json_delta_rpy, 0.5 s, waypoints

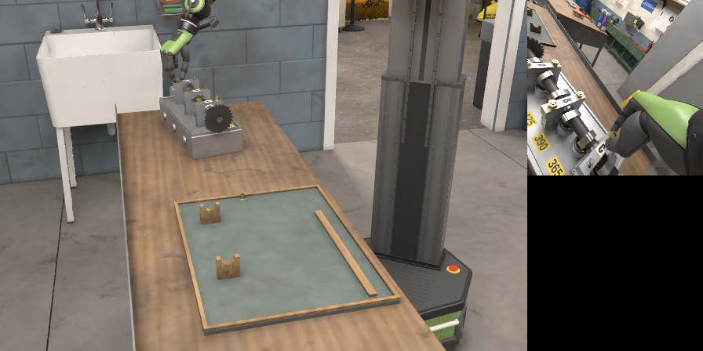R 372 -664 1018, 1 0 -100, 93 -37 1, 6, tips 17 32 124, 15 62 126, 7 45 70, -10 42 62. Base. Camera 1962 348 1562, -82 -37 -43, -41 91 -1

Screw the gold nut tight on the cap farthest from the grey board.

{"arm": {"position": {"x": -0.4, "y": 0.0, "z": 0.0}, "rotation": {"roll": -0.2, "pitch": 0.0, "yaw": -0.1}, "grip": 0.00, "thumb": {"thumb_x": -11.2, "thumb_y": 6.8, "thumb_z": 0.1}, "index": {"index_x": 11.5, "index_y": -7.0, "index_z": -1.1}, "middle": {"middle_x": 0.0, "middle_y": -0.1, "middle_z": -0.9}, "ring": {"ring_x": 0.0, "ring_y": 0.0, "ring_z": -0.8}}}
